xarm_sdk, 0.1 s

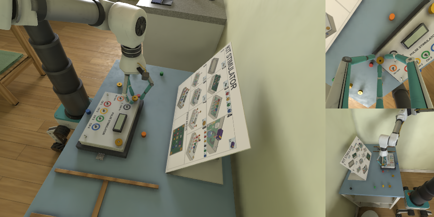R 487 -210 66, 0 0 -100, -97 -24 0, 34, tips 0 -23 200, 20 12 200, -20 11 200. Base. Camera 627 -631 557, -4 62 -78, 98 16 8
arm.set_servo_cartesian([486.9, -209.8, 65.7, -180.0, -0.2, -76.3])
arm.set_gripper_position(163)
arm.move_thumb(0.0, -22.9, 199.6)
arm.move_index(20.4, 12.0, 199.8)
arm.move_middle(-20.1, 11.2, 199.7)
base.move(0.0, 0.0, 0.0)

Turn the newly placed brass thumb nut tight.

arm.set_servo_cartesian([486.2, -210.1, 65.1, -179.9, -0.1, -40.9])
arm.set_gripper_position(114)
arm.move_thumb(0.0, -17.7, 199.6)
arm.move_index(15.2, 8.8, 199.8)
arm.move_middle(-15.2, 9.2, 199.7)
base.move(0.1, 0.0, 0.0)
